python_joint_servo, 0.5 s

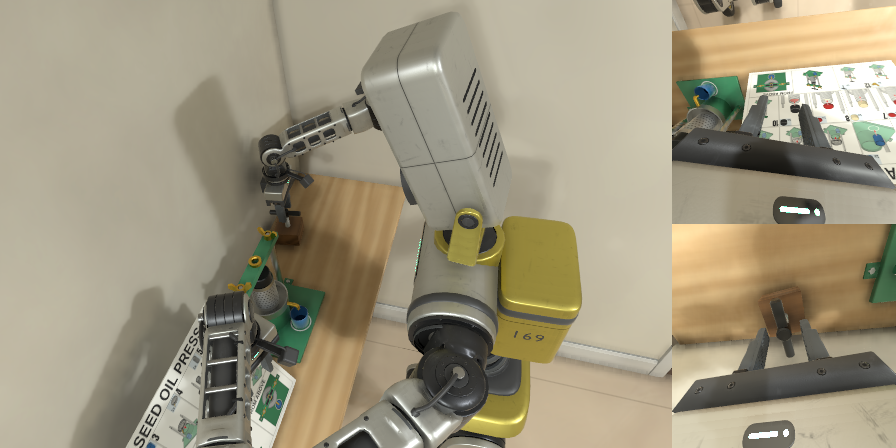R joints 80 52 -95 78 -93 76 -158, 502 -337 103, 0 0 -100, -9 100 0, 44. L joints 102 53 -97 123 97 -88 48, 363 186 242, 0 0 -100, 35 94 0, 44. Torso joints 466. Base. Camera 79 511 1049, 21 -64 -74, -97 -24 -7
right.servo_j([1.396, 0.913, -1.664, 1.367, -1.628, 1.322, -2.763])
right.gripper.move(0.044)
left.servo_j([1.779, 0.926, -1.698, 2.139, 1.701, -1.535, 0.841])
left.gripper.move(0.044)
torso.move(0.466)
base.move(0.000, 0.000, 0.000)

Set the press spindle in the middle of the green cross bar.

right.servo_j([1.392, 0.912, -1.665, 1.366, -1.630, 1.316, -2.762])
right.gripper.move(0.004)
